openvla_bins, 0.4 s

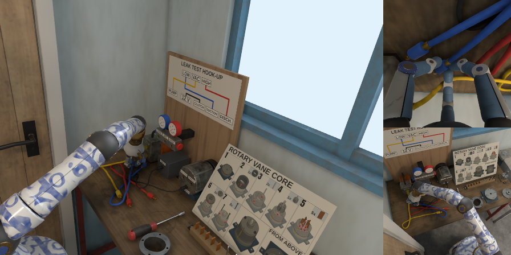R -283 173 1303, -22 75 63, -97 -13 -19, 12, tips 0 -19 146, 8 8 144, -9 8 143. Base. Camera 1536, 10 -91 -41

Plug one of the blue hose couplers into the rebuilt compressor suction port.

128 124 125 128 128 128 47 128 140 118 115 121 113 141 121 114 128 128 128
